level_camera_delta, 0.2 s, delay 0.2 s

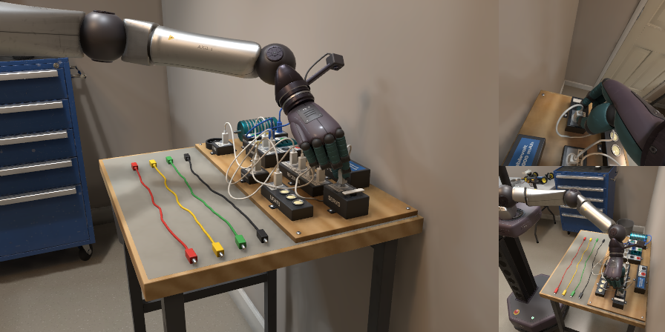R 159 296 776, 38 93 -2, 19 -10 -98, 0, tips 8 36 124, 17 55 125, 7 45 63, -10 43 56, -22 42 51. Base. Camera 1190, -1 34 94, 100 2 0

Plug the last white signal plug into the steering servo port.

R500502500t504508498i500495498m500499502r500499501l501500501 B500500500
